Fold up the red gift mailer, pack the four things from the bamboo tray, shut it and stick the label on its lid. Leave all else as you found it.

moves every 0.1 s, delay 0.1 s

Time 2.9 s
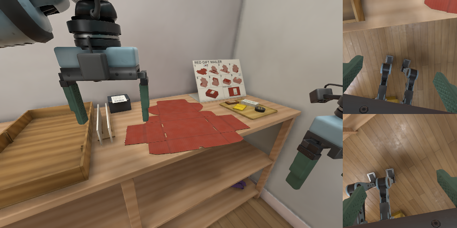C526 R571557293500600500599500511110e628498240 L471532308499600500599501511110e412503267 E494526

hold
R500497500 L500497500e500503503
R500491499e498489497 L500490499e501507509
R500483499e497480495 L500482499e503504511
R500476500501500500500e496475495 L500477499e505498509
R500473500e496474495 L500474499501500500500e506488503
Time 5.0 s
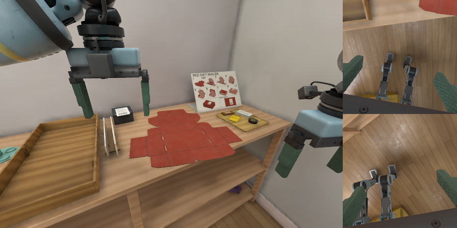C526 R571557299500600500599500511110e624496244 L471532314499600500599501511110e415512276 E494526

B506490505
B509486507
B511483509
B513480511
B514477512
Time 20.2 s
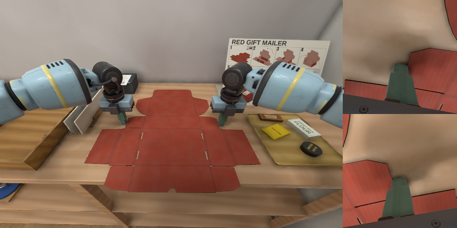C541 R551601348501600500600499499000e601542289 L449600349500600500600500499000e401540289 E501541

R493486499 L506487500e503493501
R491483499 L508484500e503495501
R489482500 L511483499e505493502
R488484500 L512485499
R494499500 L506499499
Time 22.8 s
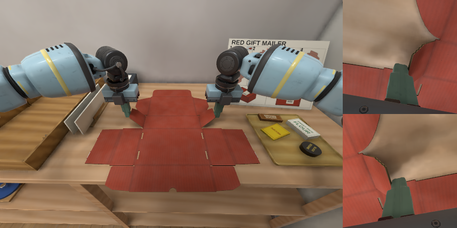C541 R541589349501600501600499500000e593536292 L459588349500600500600500500000e408534292 E501541

R470503500 L531503499
R470506500 L530506500
R472510500 L528509500
R475514500 L525513499
R479518501 L521518500
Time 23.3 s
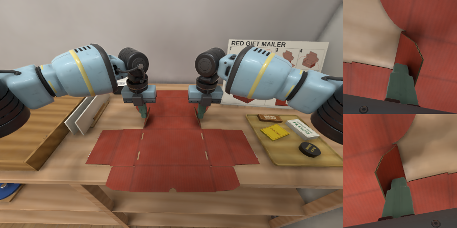C541 R527592349501600501600499500000e584538295 L473591349500600500600500500000e417535295 E501541

R485522501 L516523500
R489524501 L511524500
R495516500 L505516500
R498506500
hold
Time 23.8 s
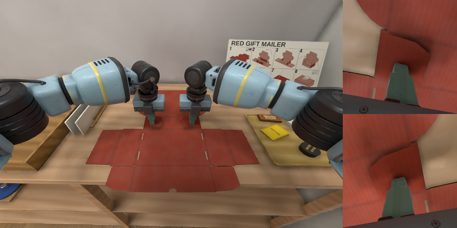C541 R521601349501600501600499500000e578543296 L479600349500600500600500500000e423540297 E501541

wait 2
R500501500 L500501500
R505489500e506492499 L495489500
R512477500e511484498 L488477500e490486497
R521473499 L479473500
R526477499 L473477500
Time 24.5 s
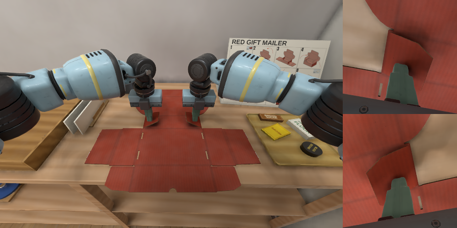C541 R526592348501600501600499500000e582538295 L474592348500600500600500499000e419535295 E501541

R529485500 L471485500
R528487500 L472487501
R516480500 L484480501
R504473500 L496473500
R499481499 L501481500
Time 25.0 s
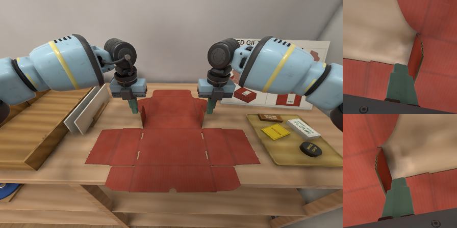C541 R536582348500600501600500500000e589533292 L464581348501600500600499499000e411530292 E501541

R500494499 L501494500
hold
R500500501 L500500500
R499500497500498500500 L501500499500497500540
R496502482500488500500e511498496 L506500497500486500540
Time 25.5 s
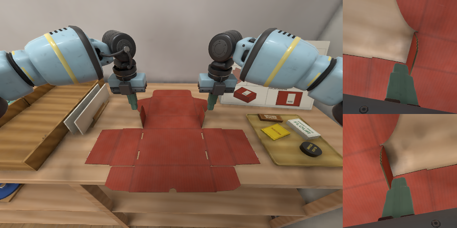C541 R536580348501600501600499500000e589533292 L464579348501600500600499500000e412530292 E501541

R493504465500477500500e519498493 L511500495499474500540
R492504457500471500500e521502492 L514499494499468500540
R492504456500470500500e519501492 L514498494500467500540
R492505456499470500500 L513499493500467500540
R491505456499470500500 L513499493500467500540
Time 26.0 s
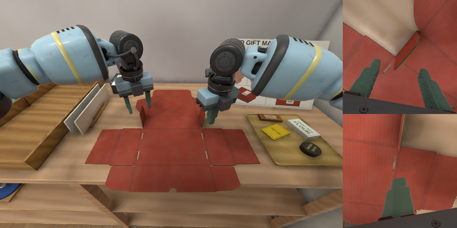C541 R533582329500600501590499544000e598533289 L470579346500600500588500548066e414529293 E501541

R491506455499470500500 L514500493499467500500
R491504456500471500500 L514499494500467500500
R491505456500471500500e506500497 L514499494500466500500
R491505456500470500500 L514499494500466499500e507493500
R492504456499470500500 L514499494499467499500
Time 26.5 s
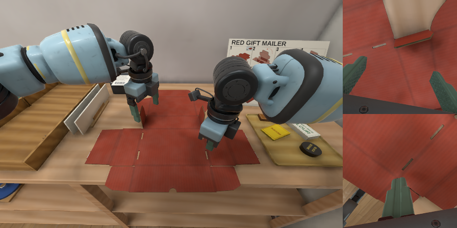C541 R528585302500600501548499588000e604534286 L479579342500600501537499593099e419526293 E501541

R491504457499470500500 L513501494499468500500
R491507458500471500500 L509515495500476500500
R492511460500473500500 L504529497500484500500
R494526468499482499500 L499543499500492500500
R497539479499492499500 L498549500
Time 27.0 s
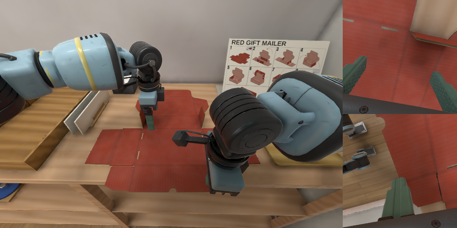C541 R524589282499600501503499600000e602536288 L483587340500600501500499600099e421527294 E501541

R500534490e497517502 L498537500
R500521497 L499521500
R500513500 L500512500
R500512500 L500511500
L500510500
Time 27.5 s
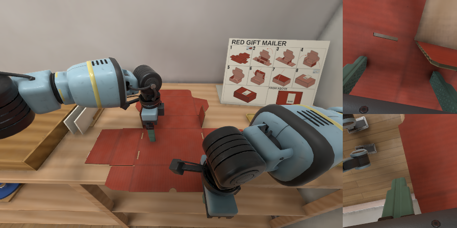C541 R524603278500600500500500600000e600544289 L482600340500600500499500600099e420536296 E501541

R500503501 L500510500
hold
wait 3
R500500502
hold
R500500502
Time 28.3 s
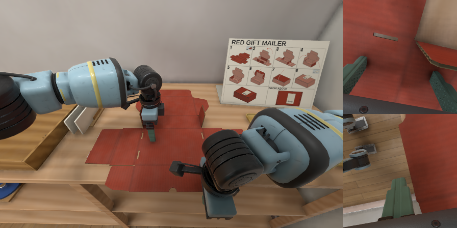C541 R524604278500600500500500600000e600545289 L482600340500600500499500600099e420536296 E501541

hold
hold
hold
R500500506 L500512500
R500500511 L500514500
R500500511
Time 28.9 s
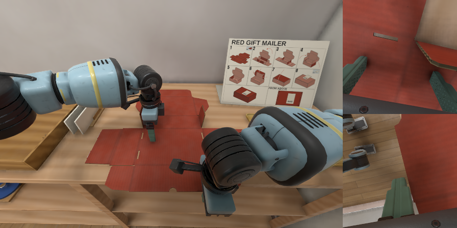C541 R524604280500600500500500600000e600545289 L482600340500600500499500600099e420536296 E501541

R500500508
R499498508
R499496507
R498493507
R498489507
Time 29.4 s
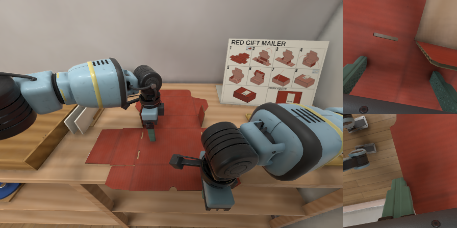C541 R524602281501600499500501600000e600544289 L482600341500600500499500600099e420536296 E501541

R498482510
R498475512
R498473516
R498475519
R497480525501500501500e501487499
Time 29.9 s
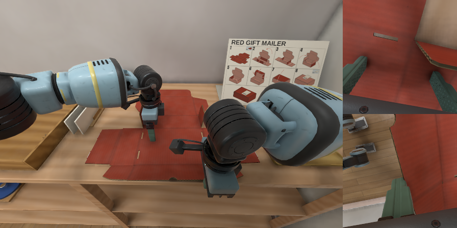C541 R524592285501600499500501600000e601539289 L482600340500600500499500600099e420536296 E501541

R496485530e498488500
R495493535
R495503537
R497508536
R498511533
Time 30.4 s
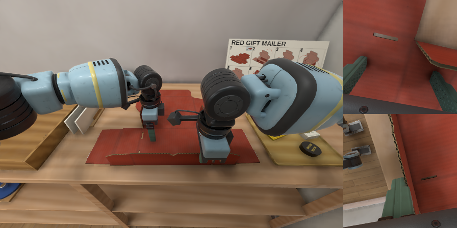C541 R522587300500600500499500600000e599536289 L482600340500600500499500600099e420536296 E501541

R497514528
R497517522
R497518517
R498519513
R499518509
